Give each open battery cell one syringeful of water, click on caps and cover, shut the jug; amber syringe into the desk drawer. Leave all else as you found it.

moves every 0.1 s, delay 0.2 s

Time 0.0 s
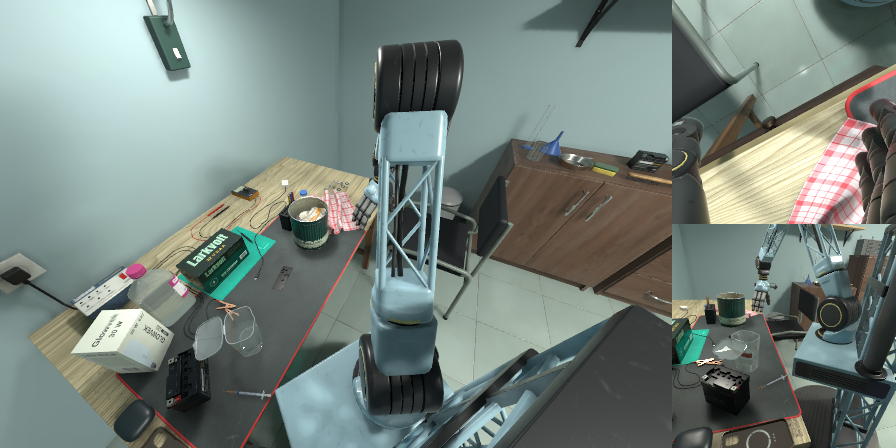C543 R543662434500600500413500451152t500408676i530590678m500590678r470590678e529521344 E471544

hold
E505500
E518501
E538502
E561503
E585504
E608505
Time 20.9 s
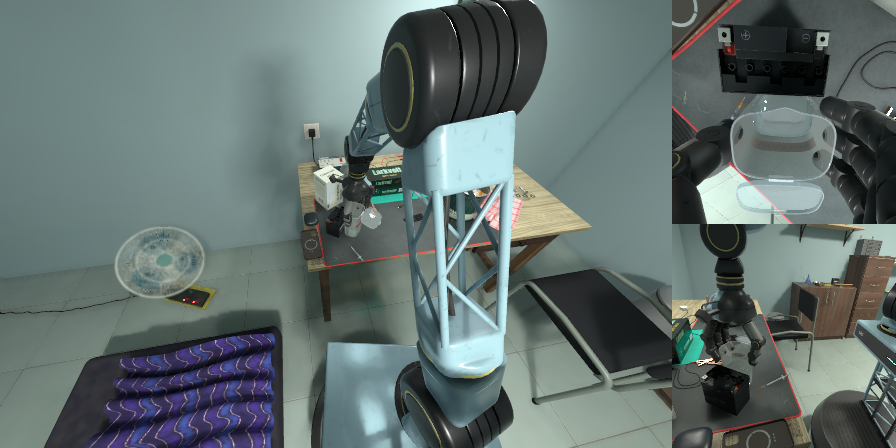C548 R518657405500600500546500589079t500447676i530542678m500550678r470543678e528517314 E502548

R500499500
hold
hold
hold
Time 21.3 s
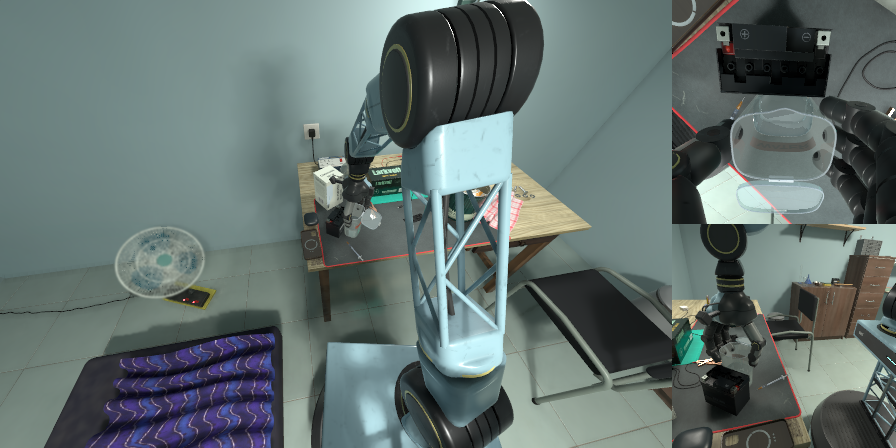C548 R518658406500600500546500589079t500447676i530542678m500549678r470543678e528517315 E502548

hold
hold
Rt500507500m500492500r500497500
Rt500502500i500499500m500497500r500499500
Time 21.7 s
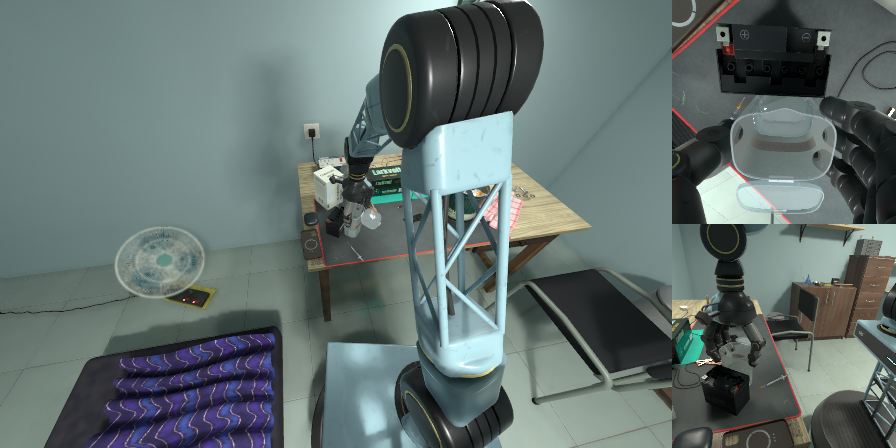C548 R518658406500600500546500589079t500447676i530542678m500549678r470543678e528517315 E502548

Rt500499500i500501500m500501500r500501500
hold
Rt500499500i500501500m500501500r500501500
Ri500501500m500501500r500501500
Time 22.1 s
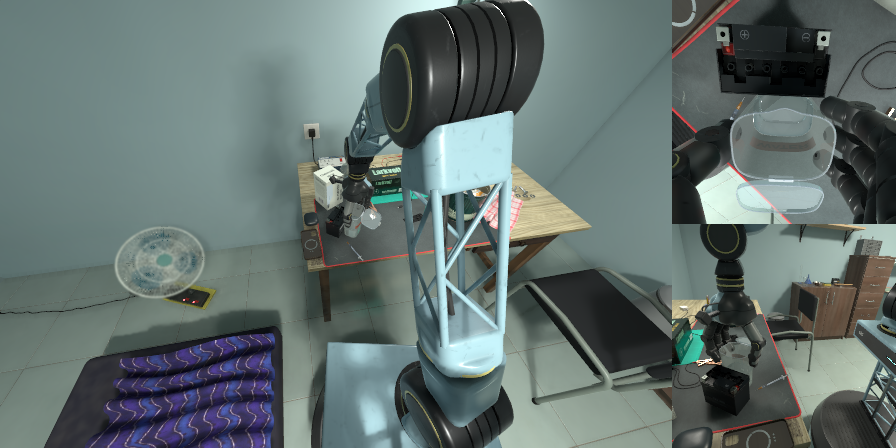C548 R518658406500600500546500589082t500445676i530543678m500551678r470544678e528517315 E502548

Rt500497500i500504500m500503500r500503500
Rt500493500i500509500m500506500r500509500
Rt500491500i500515500m500509500r500515500
Rt500489500i500516500m500510500r500515500
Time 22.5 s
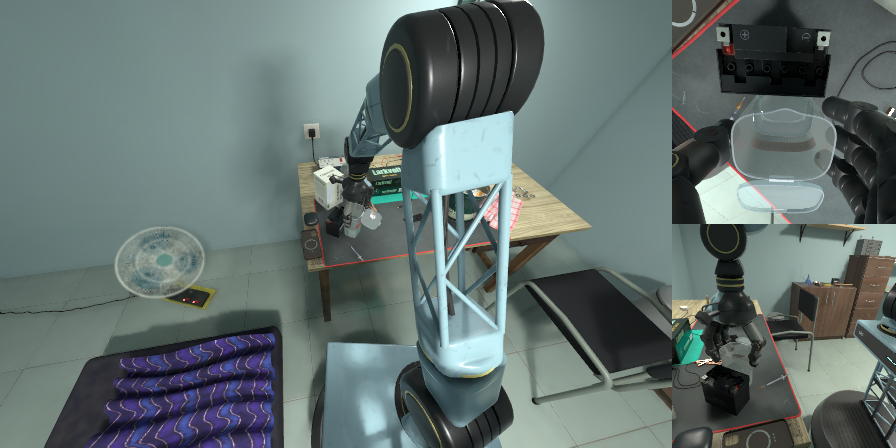C548 R518658406500600500546500589088t500443676i530547678m500554678r470547678e528517315 E502548

Rt500491500i500513500m500509500r500512500
Rt500495500m500505500
Rt500499500m500501500
Rt500501500
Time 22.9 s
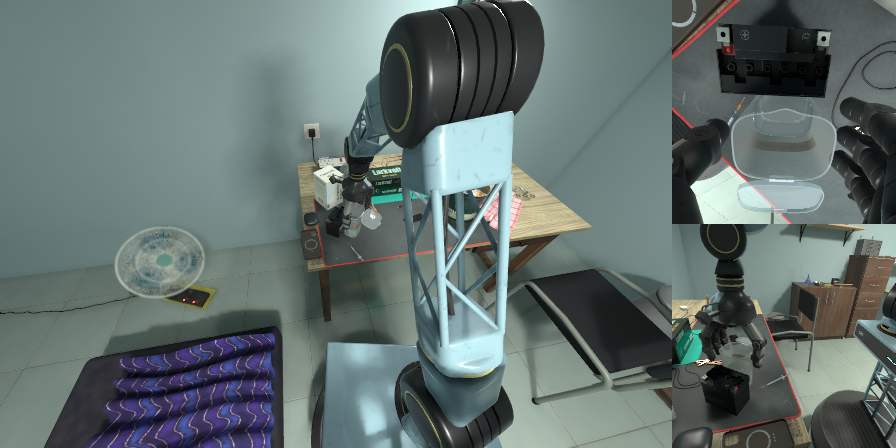C548 R518658406500600500546500589109t500432676i530564678m500565678r470563678e528517315 E502548

hold
hold
hold
Rr500501500
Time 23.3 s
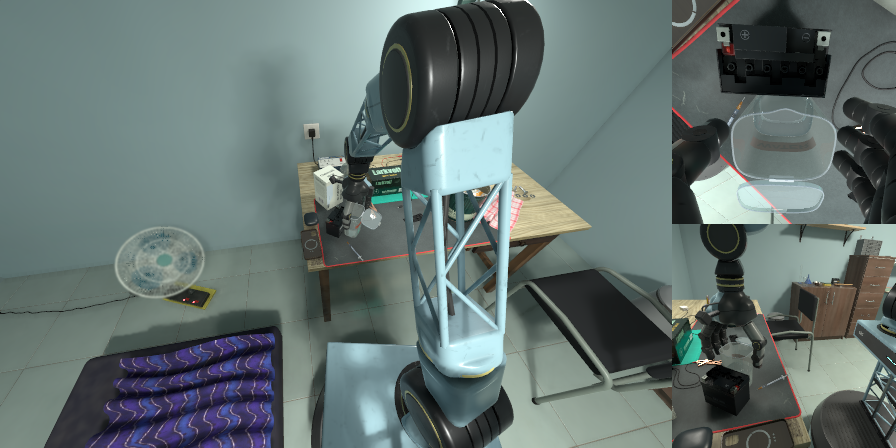C548 R518658406500600500546500589108t500433676i530564678m500564678r470564678e528517315 E502548

Rt500496501i500510500m500504501r500510500
Rt500487502i500524497m500512501r500524497
Rt500483502i500544489m500520501r500544489
Rt500481500i500544483m500520499r500544483
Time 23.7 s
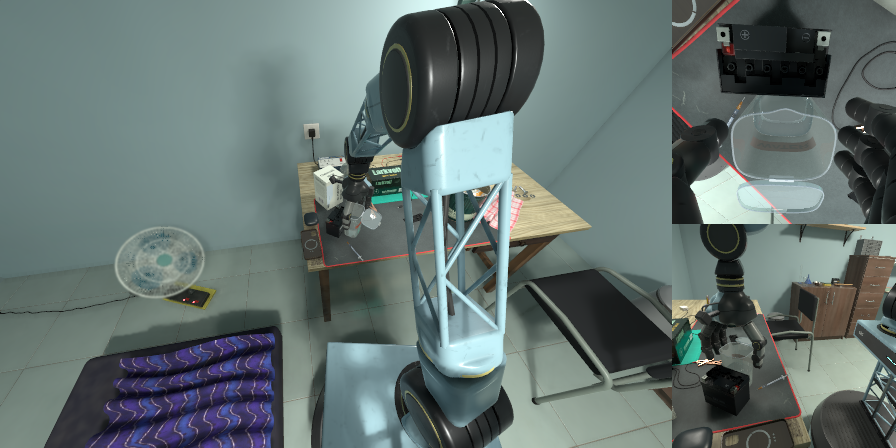C548 R518658406500600500546500589118t500428677i530575678m500570679r470575678e528517315 E502548

Rt500488499i500529485m500513498r500530485
Rt500492498i500514490r500514490
Rt500495498i500509493r500509493
Rm500501500
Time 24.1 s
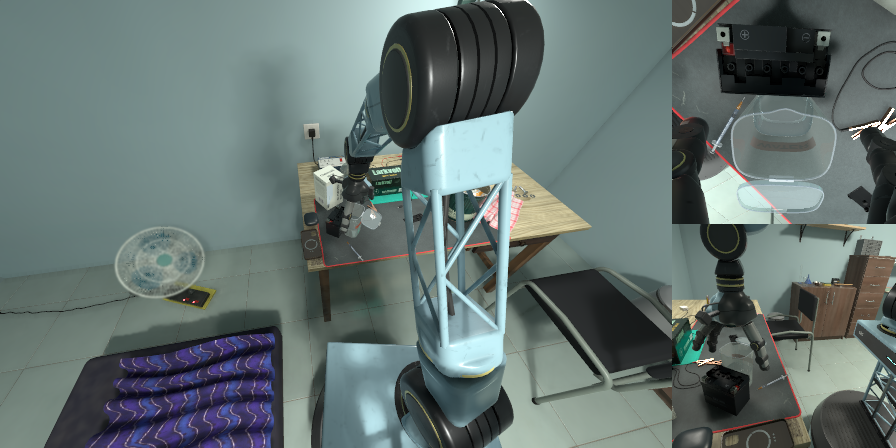C548 R518658406500600500546500589152t500411677i530619662m500590678r470619661e528517315 E502548

R500498500t500500499m500498500
R500488500t500505500m500494500
R501476500t500508500m500491500
R501465500t500510500m500490500
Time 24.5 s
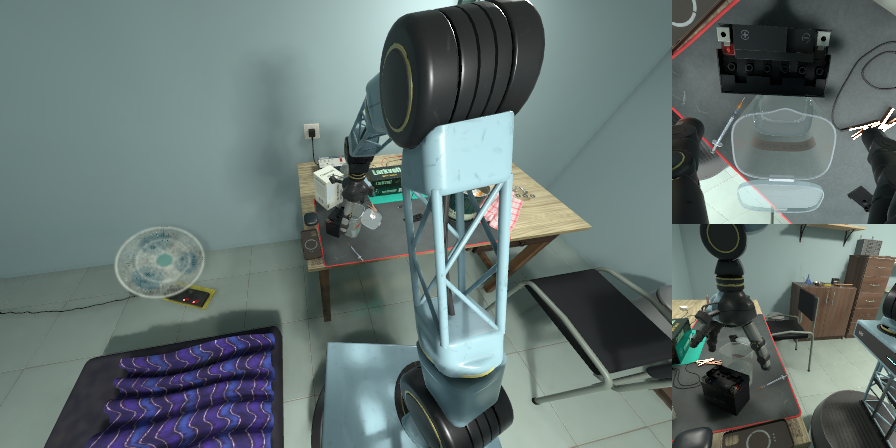C548 R518656405500600500546500589152t500410676i530625657m500587678r470625657e529517314 E502548

R500463499t500510500m500490500e511490483
R497467496500496500500t500509500m500490500
R496475494500490500500t500507500m500490500
R493487491499484500500t500506500m500489500
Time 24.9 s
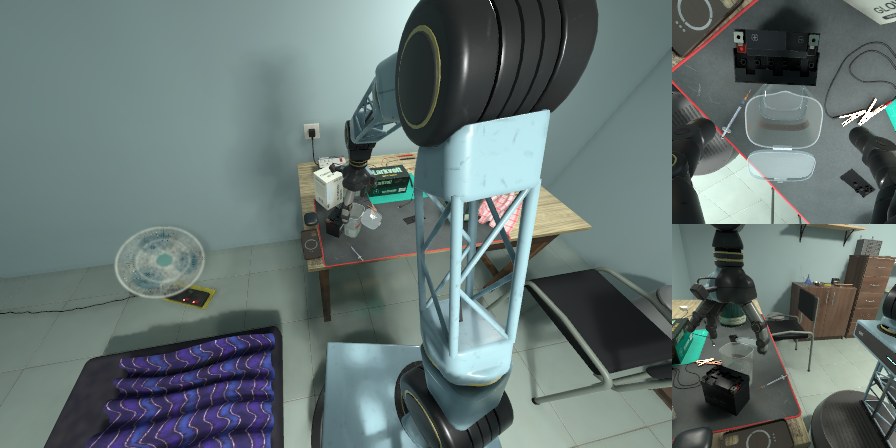C548 R517642405500600501544499590128t500422676i530625657m500574678r470625657e532513307 E502548

R494497490499480500500t500506499m500489500
R494503489500478500500t500507499m500489500
R494504488500478500500t500508499m500489500
R494505487500479500500t500508500m500489500
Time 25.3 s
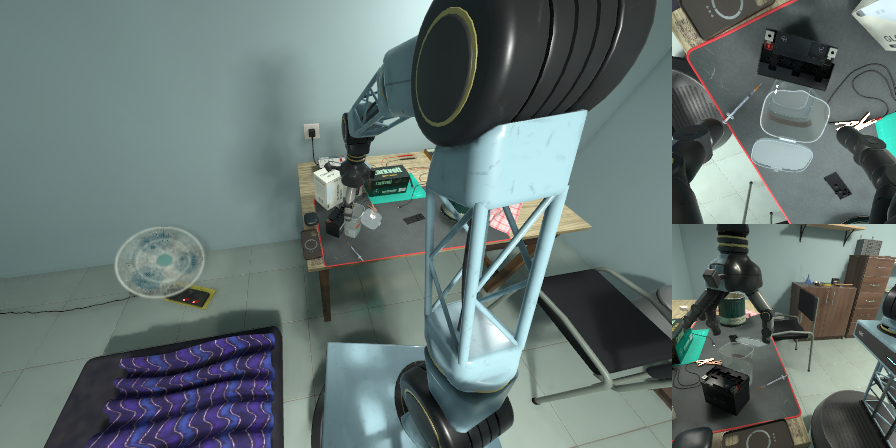C548 R515639401500600501519499598107t500430676i530625657m500560678r470625657e534511303 E502548

R495506488500479500500t500509500m500489499
R496507487500478500500t500509500m500489493
R497507487500478500500t500509500m500489489
R497507488500479500500t500509500m500489485
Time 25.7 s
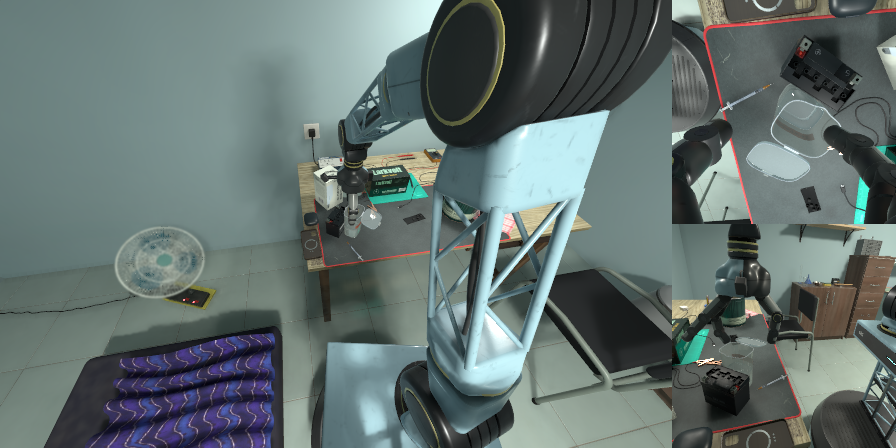C548 R513642396500600501488499599083t500439676i530625657m500546676r470625657e536510301 E502548

R497507488500479500500t500509500m500490489
R498508487500479500500t500510496m500490493
R499509487500478500500t500510491m500490498
R500509488500478500500t500511486m500490499
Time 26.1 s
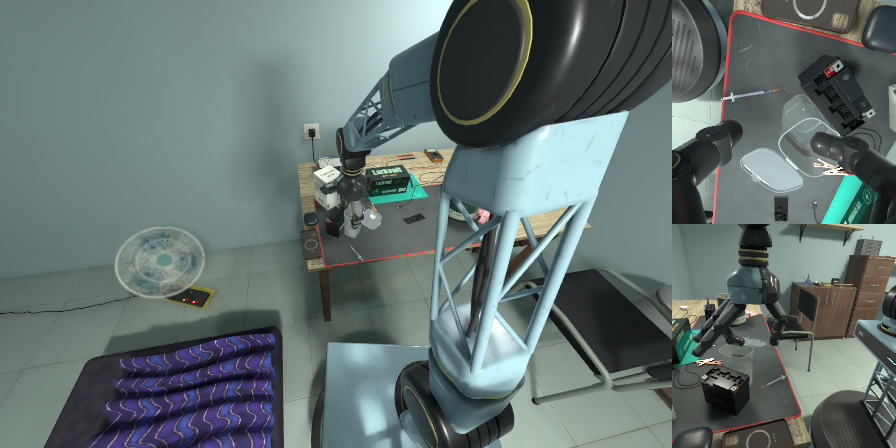C548 R511645391500600501459499591059t500450675i530625657m500532661r470625657e538509299 E502548

R500509488499478500500t500510486m500495500
R501509488500479500500t500510490m500495500
R502510487500479501500t500509495
R503510488500479501500t500507499
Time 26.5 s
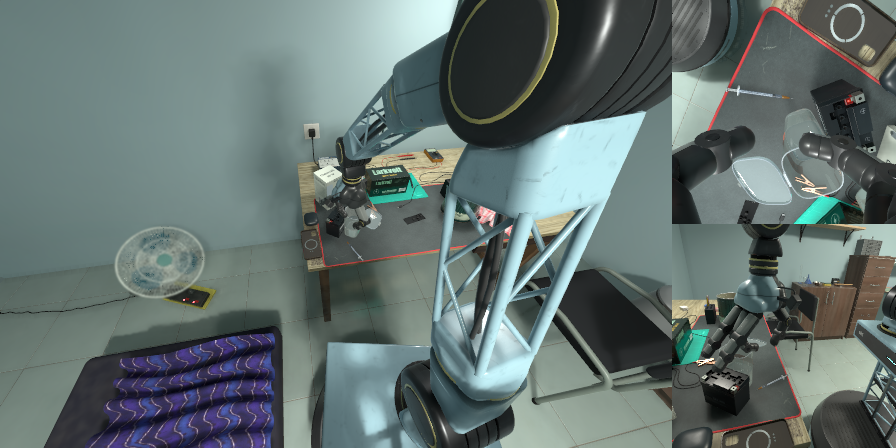C548 R511649386500600501432499574035t500464659i530625657m500523660r470625657e539508298 E502548

R503510488500479500500t500506501
R503510488500478500500t500506501
R504510488500478500500t500506500
R506511489500479500500t500505500
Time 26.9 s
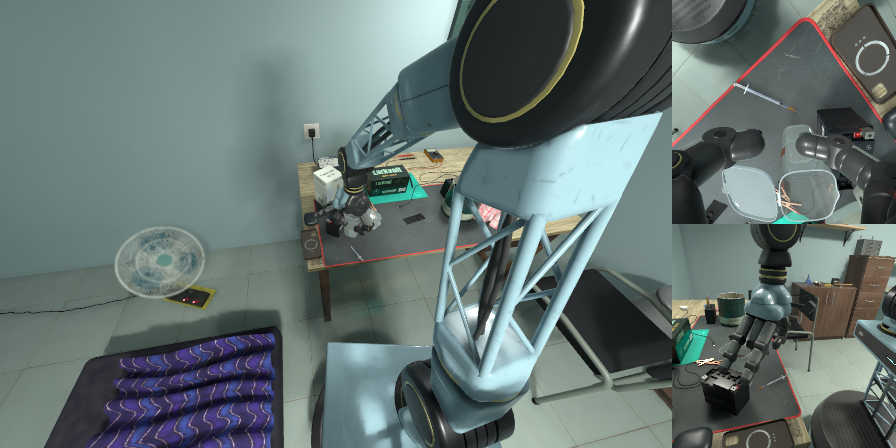C548 R512653381499600501413498550025t500472658i530625657m500521660r470625657e541508297 E502548

R506512489500479500500t500501499i500499501m500497499r500499501
R506512489500478500500i500500499m500499500r500499500
R507512489500478500500t500500499i500499500
R507512489500479500500t500502500i500501499m500501500r500501499
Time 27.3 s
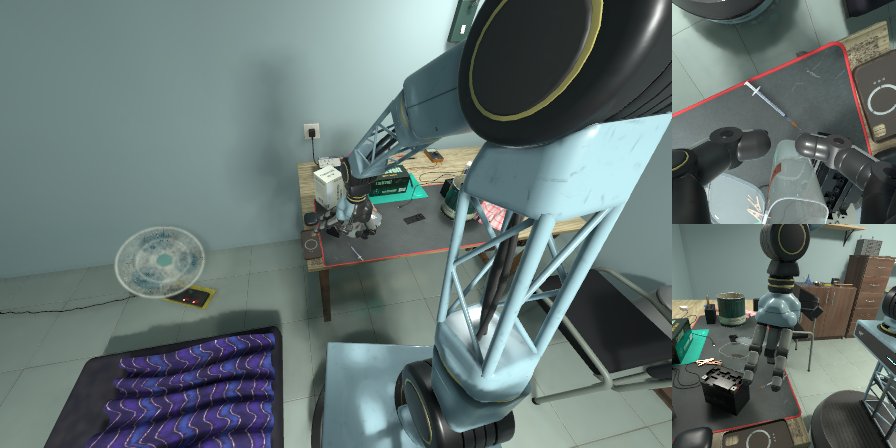C548 R515658376498600500402498521020t500476658i530624658m500519660r470624658e543508297 E502548

R508513489500479500500r500505496
R509514490500479500500m500501500r500505496
R510515490499478500500
R510515491500478500500
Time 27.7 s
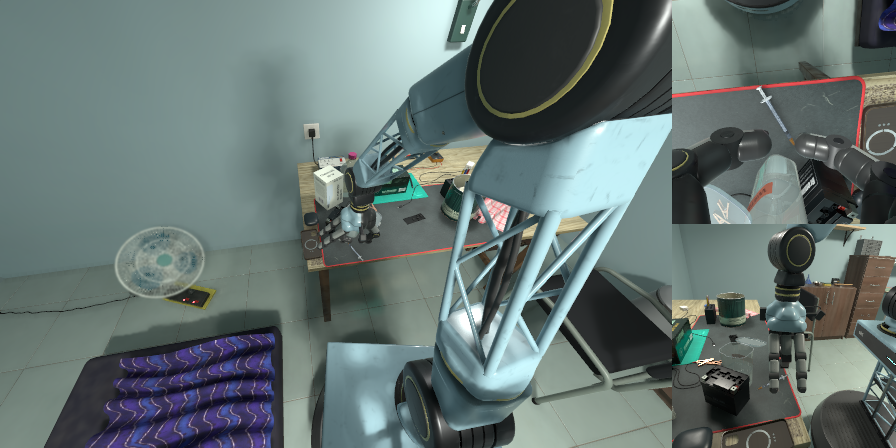C548 R518663372498600500400498490020t500477657i530625656m500520660r470625657e545508298 E502548

R511516491500479500500
R512519490500479500500
R512521492500480500500
R510521494500486500500
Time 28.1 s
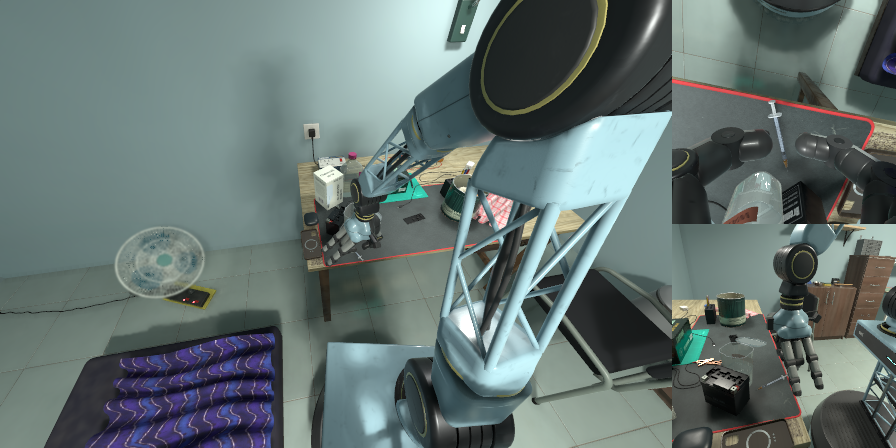C548 R522670368498600499408498460020t500478657i530625656m500520660r470623658e547509302 E502548

R506518496500494500500
R504511497
R501504499500500500500
hold
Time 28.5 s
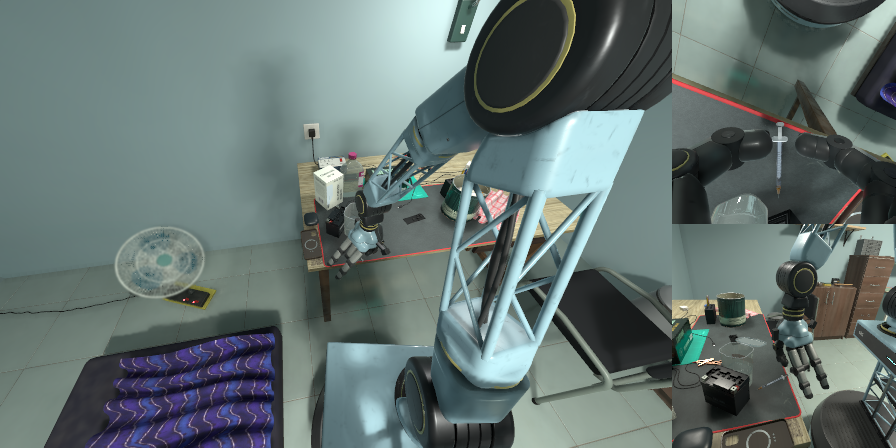C548 R525677366498600499414498449019t500478657i530625657m500520660r470623658e549511307 E502548

R500500500
hold
R501503500
R500509502500499500500
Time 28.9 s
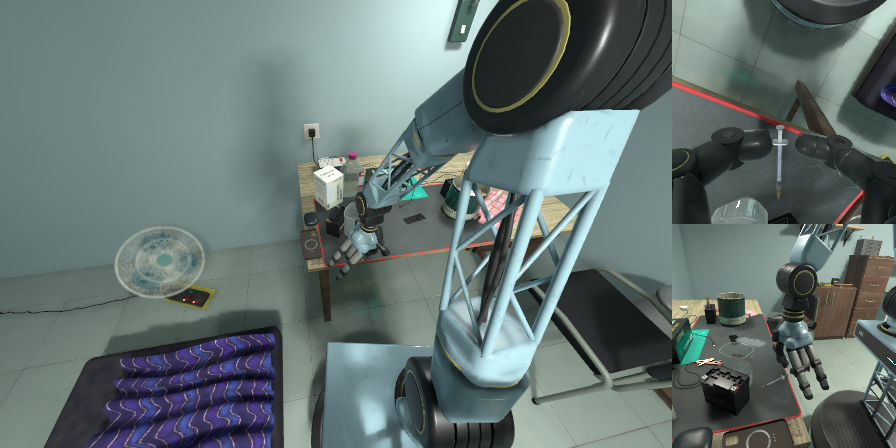C548 R525677366498600499414498449019t500478657i530625657m500520660r470623658e549511307 E502548

R500513503
R500513503501499500500
R501509501
hold
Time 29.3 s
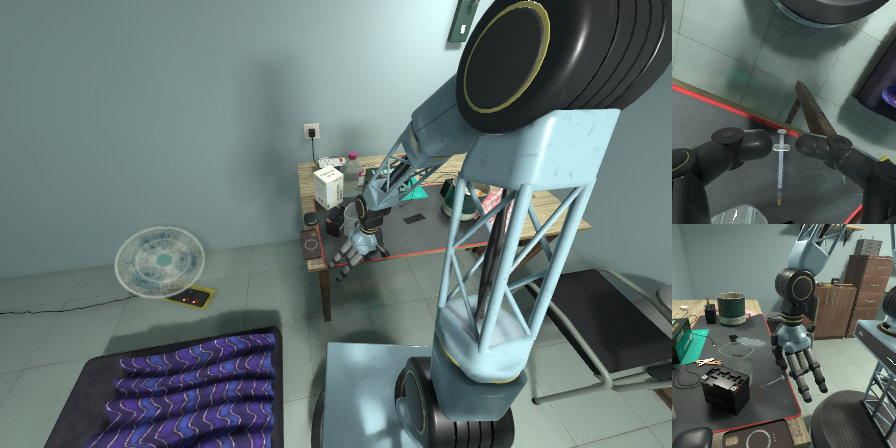C548 R525681367498600499415498448019t500478657i530625657m500520660r470623658e548513311 E502548

hold
hold
hold
hold
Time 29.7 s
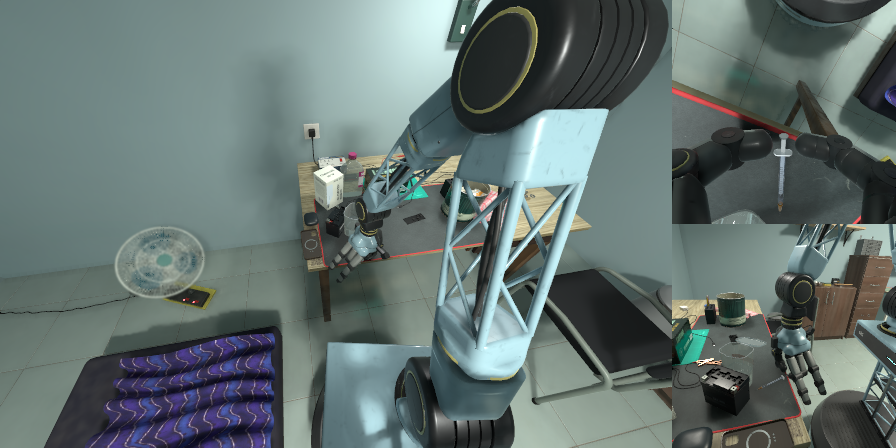C548 R526683367498600499415498448019t500478657i530625657m500520660r470623658e548514312 E502548

R500501500
R500503500
R500504500
R500504500
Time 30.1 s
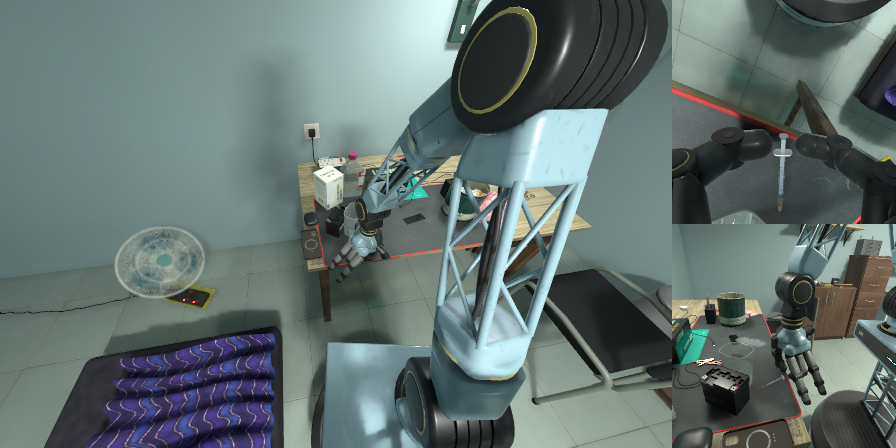C548 R526683367498600499415498448019t500478657i530625657m500520660r470623658e548514313 E502548

R500504500
R500504500
R500504500
R500500500
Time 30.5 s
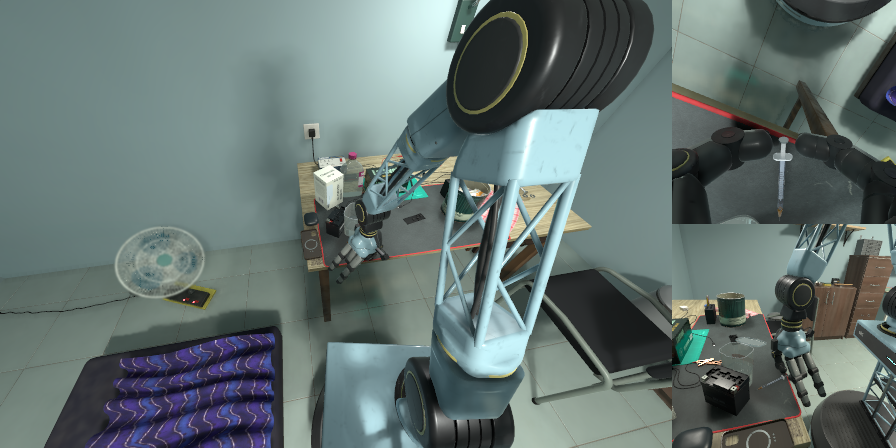C548 R526685367498600499415498448019t500478657i530625657m500520660r470623658e548515314 E502548

Rt500499501
hold
hold
hold
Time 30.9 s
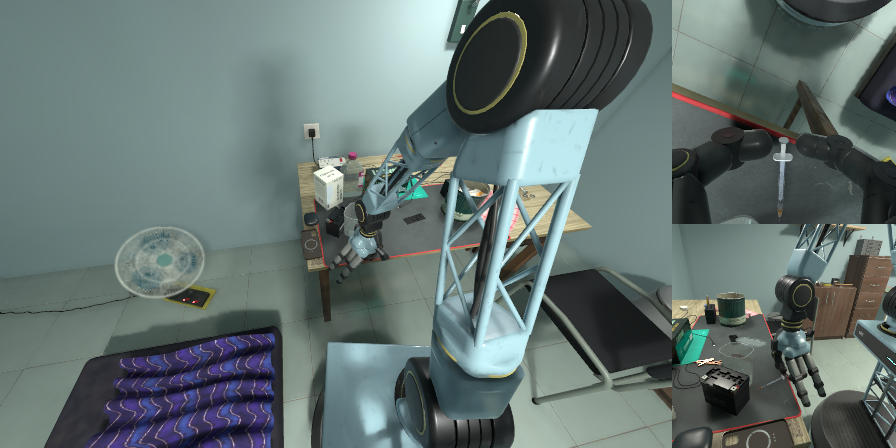C548 R525684367498600500415498448020t500478657i530625657m500520660r470623658e548515314 E502548

hold
Rt500502501m500498500
Rt500504500m500495500
Rt500505500
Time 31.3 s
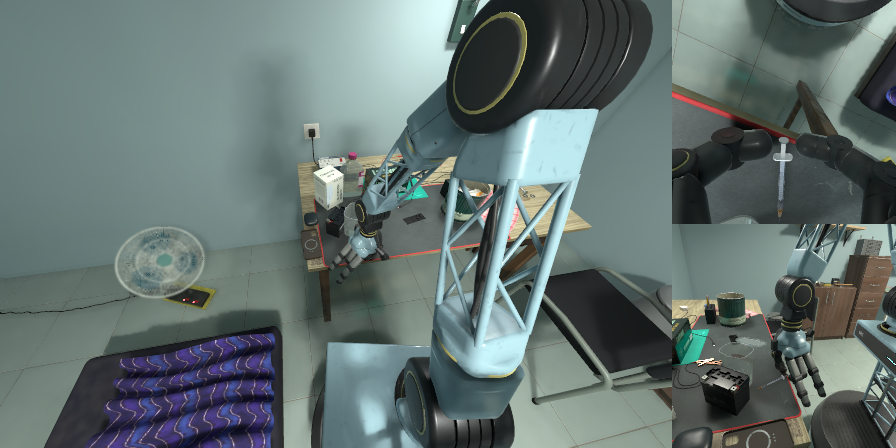C548 R526684367498600500415498448019t500478657i530625657m500520660r470623658e548515314 E502548

Rt500504500m500495500
Rt500503500m500495500
R500500500t500503500m500495500
Rt500503500m500495500
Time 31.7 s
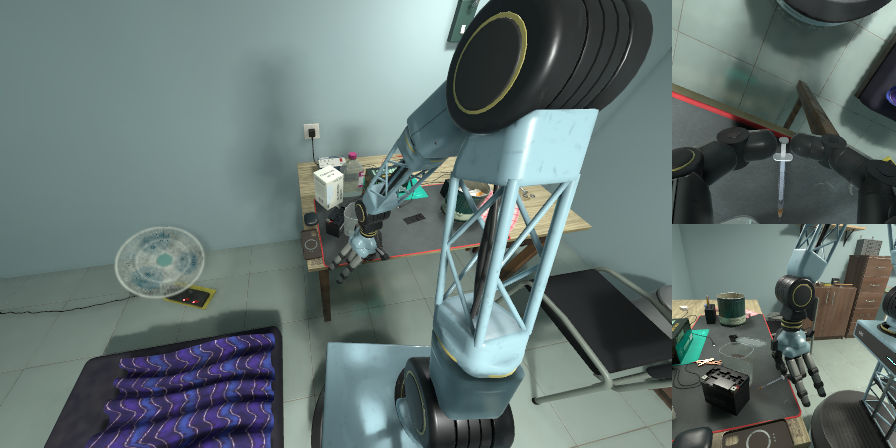C548 R526684367498600500415498448008t500482657i530625657m500514660r470623658e548515314 E502548

Rt500504500m500495500
Rt500499500i500499501m500499499r500501499
R500501500t500501499i500495504m500497498r500499501
Ri500493506m500496497r500495505
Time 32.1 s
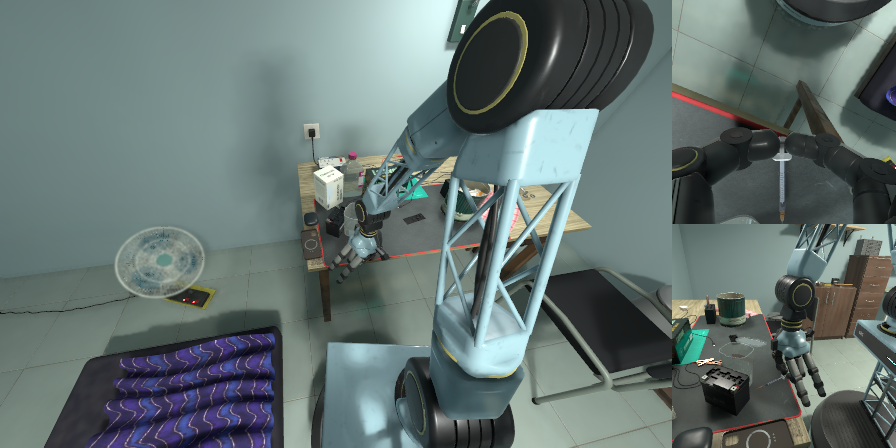C548 R526684367498600500415498448003t500484658i530625657m500511661r470623658e548515314 E502548

Rt500503499i500493506m500495498r500492506
Ri500492506r500492506
Ri500492506r500492506
Ri500492506r500492505
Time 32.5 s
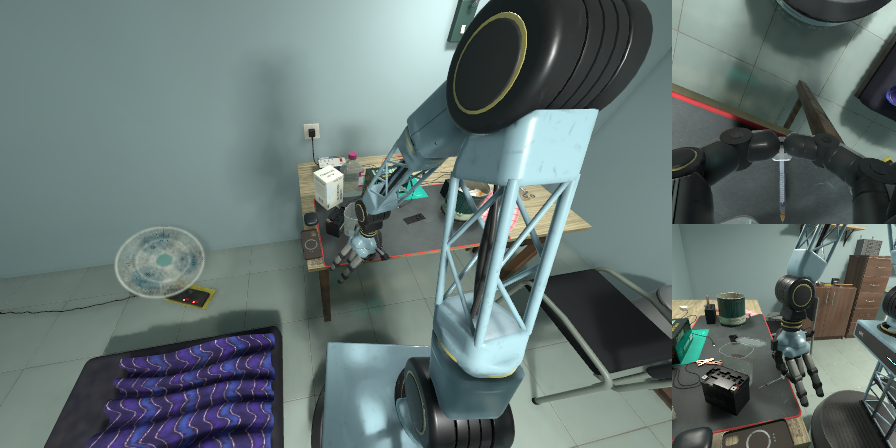C548 R526684367498600500415498448002t500484657i530617664m500510659r470615665e548515314 E502548

R500500500i500492505r500492505
R500495500r500496503
R499488499499500500500i500498501r500497501
R494481495497502498500t500503499i500499500m500496498r500499500
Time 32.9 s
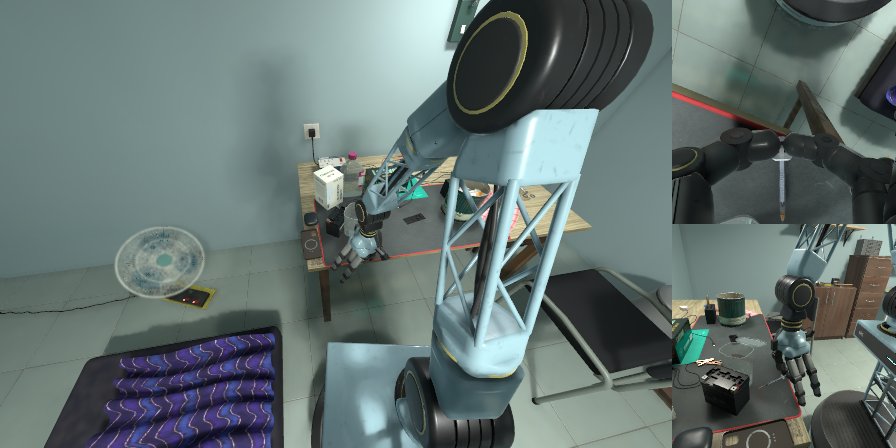C548 R526684367498600499415498448001t500485657i530606670m500509660r470607670e548514313 E502548

R487476491495505497500t500504498i500499501m500495497
R476473486490511495500i500496502m500494497r500498501
R468470482484517492500t500505498i500494503m500493497r500495503
R462471483479521491500i500494503r500493504
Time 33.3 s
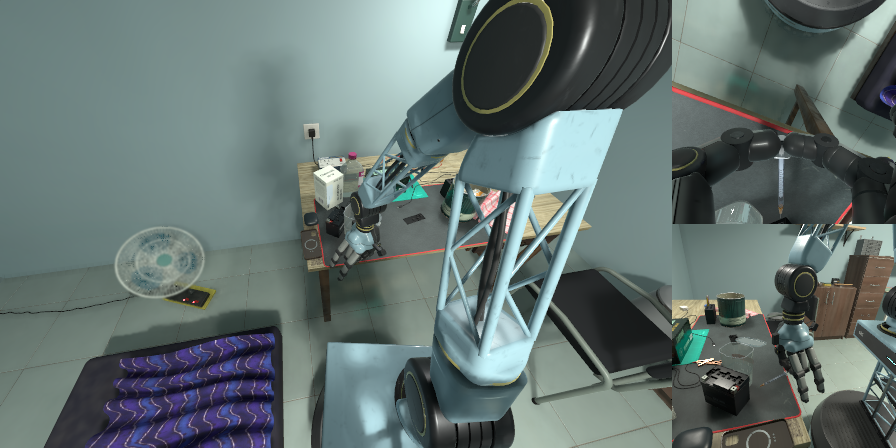C548 R521675364502600493411498454001t500485658i530605671m500509660r470605671e546511307 E502548

R460472486476523492500i500494503m500493496r500493503
R463474492474524495500
R466476499473525497500i500496502r500496502
R470478507473525499500
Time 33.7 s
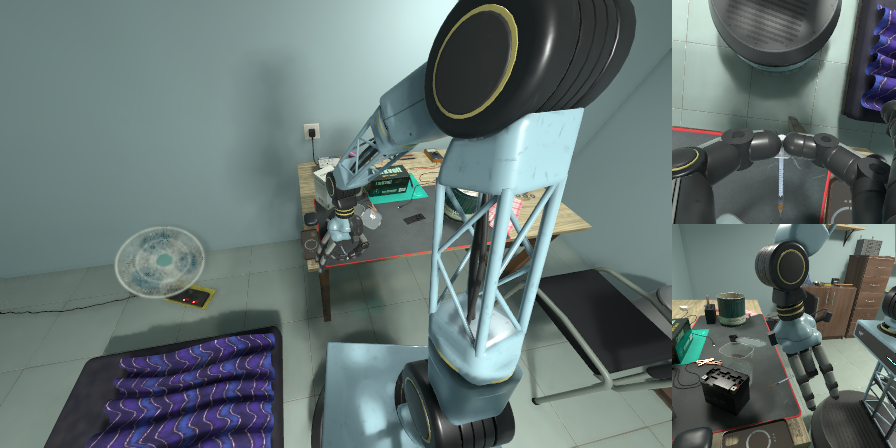C548 R505663357505592462401499484001t500485658i530598675m500509660r470597675e539515313 E502548

R474480513473525500500
R479482521473525503500
R483484527474525505500
R489486535474525508500
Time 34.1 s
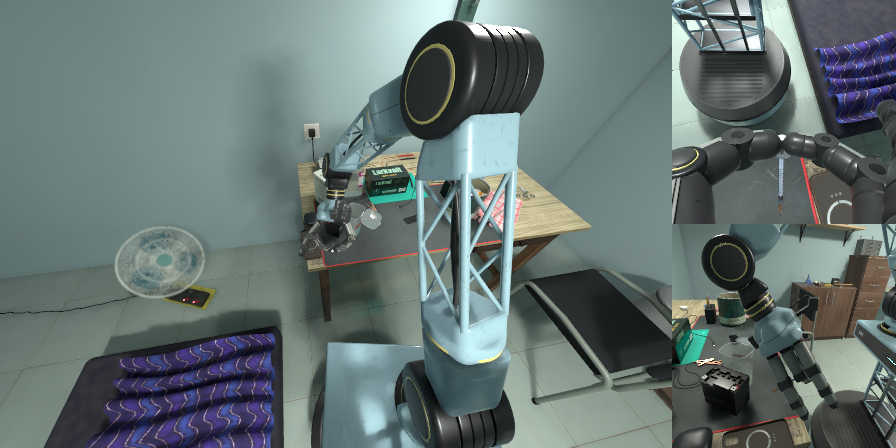C548 R494653361487573433402500518001t500485658i530596676m500509660r470595676e539525330 E502548

R493487541475525510500
R498491544478524511500e523538542
R501494542481521511500
R503498535486516509500
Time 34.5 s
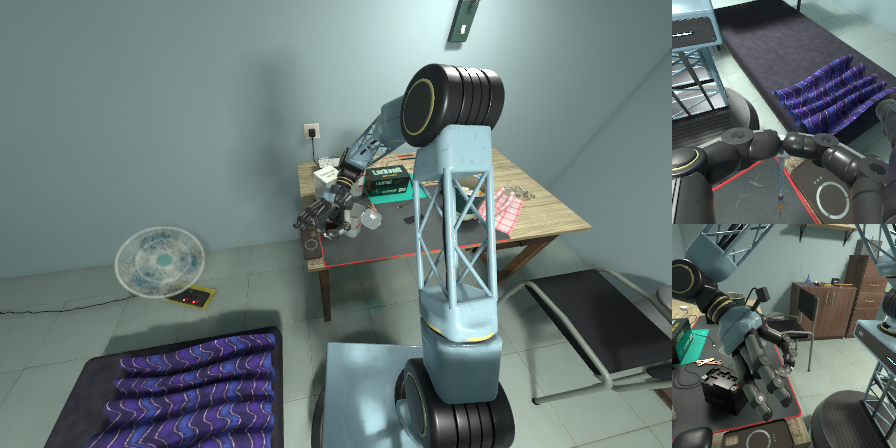C548 R490647376456546423413500549001t500485658i530595676m500509660r470595676e547539346 E502548

R504502527491510506500
R502502516496505503500
hold
hold
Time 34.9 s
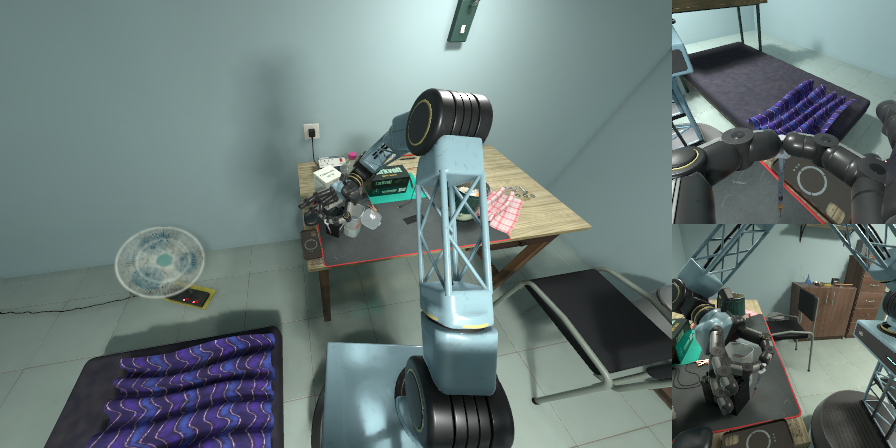C548 R490647387442531425421501562001t500485658i530595676m500509660r470595676e552548355 E502548

hold
hold
R504499504500501500500
R507499508
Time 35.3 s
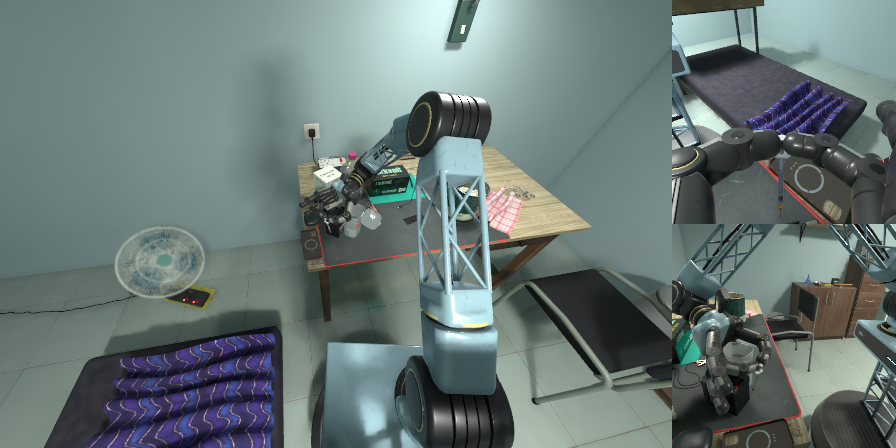C548 R490647388441531425422501562001t500485658i530595676m500509660r470595676e553548355 E502548

R510498511500501501500
R509499510
R509498510501500500500
R509498510502500499500
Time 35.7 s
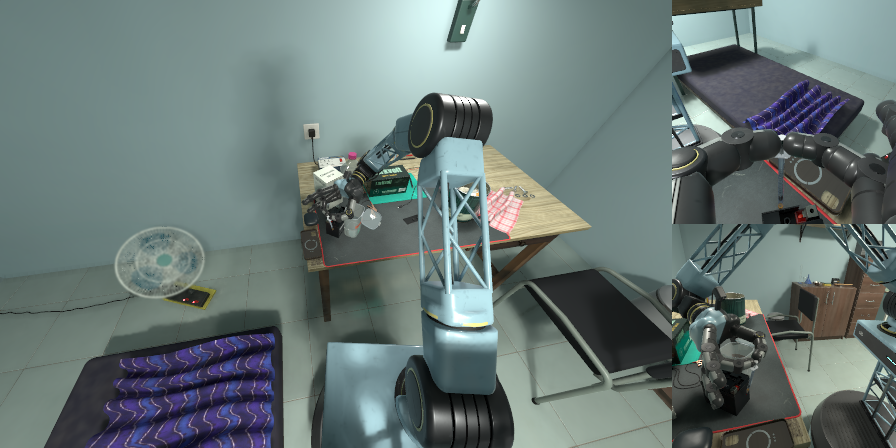C548 R494646392440531426422500563001t500485658i530595676m500509660r470595676e555550356 E502548

R508498510504500496500
R508499510507500494500
R505499507510500492500
R503498503513500490500
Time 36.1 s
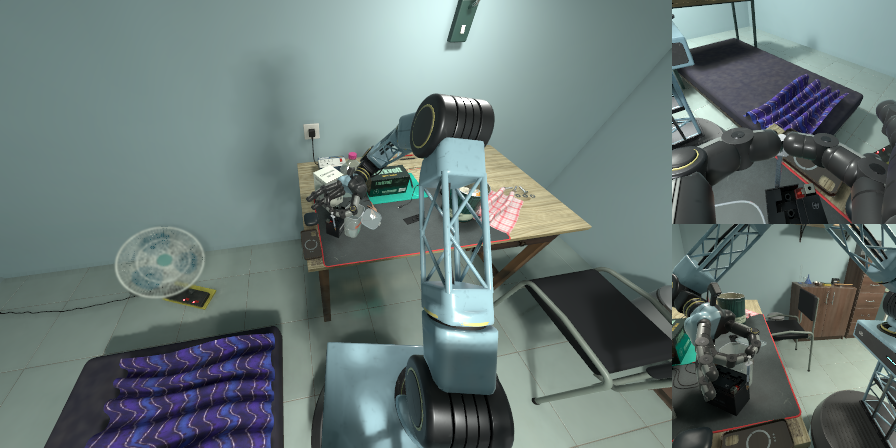C548 R497646396442537428422500563001t500485658i530595676m500509660r470595676e555549355 E502548

R501498500514500488500
R499498500515500488500
R500499500515500488500
R500498499515500488500
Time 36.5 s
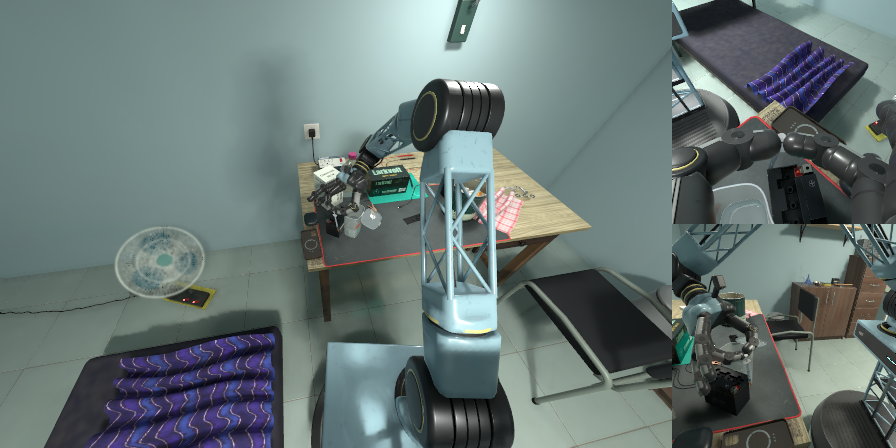C548 R498646397448558437423500563001t500485658i530595676m500509660r470595676e551539347 E502548

R500498499515500488500
R499498499515500488500e482475469
R500498499515500488500
R499498498515499488500
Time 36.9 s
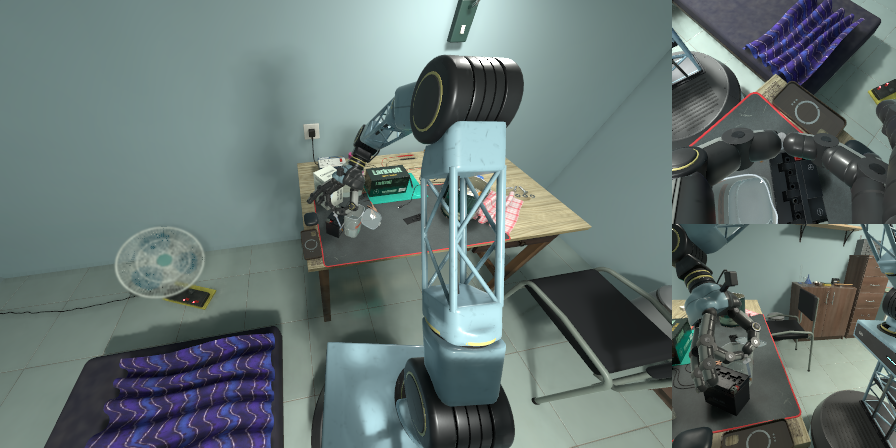C548 R498646397459577451423500564001t500485658i530595676m500509660r470595676e545529336 E502548

R500498499515499488500
R499498499515500488500
R499498499515500487500
R499499499515500487500
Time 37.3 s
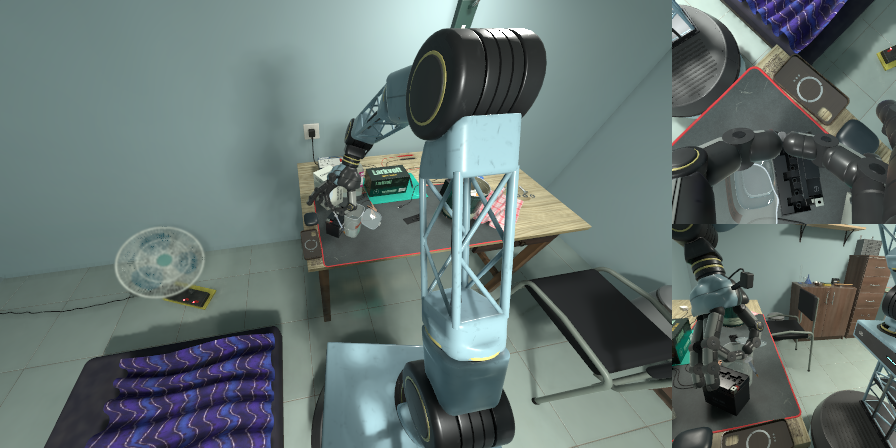C548 R498646397473591468423500563000t500486657i530595676m500510660r470595676e539521324 E502548

R499499500515500488500
R500499500515500488500
R500499499515500488500
R499499499514499489500
